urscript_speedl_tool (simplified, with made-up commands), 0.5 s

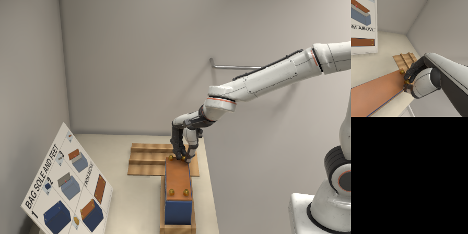R 58 721 1157, 0 100 1, -57 -1 82, 13, tips 21 48 177, 34 82 179, 9 83 178, -14 57 94, -30 56 84. Base. Camera 862, 2 45 89, 100 -4 0

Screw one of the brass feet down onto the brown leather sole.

speedl(in_tool([0.005, 0.002, 0.006, 0.00, 0.01, 1.33]), a=5)
rq_move(255)
set_thumb([0.006, 0.053, -0.019])
set_index([-0.006, -0.024, -0.010])
set_middle([-0.002, -0.022, -0.012])
set_ring([0.000, 0.000, -0.013])
set_little([0.002, 0.003, -0.012])
set_base([0.000, 0.000, 0.000])
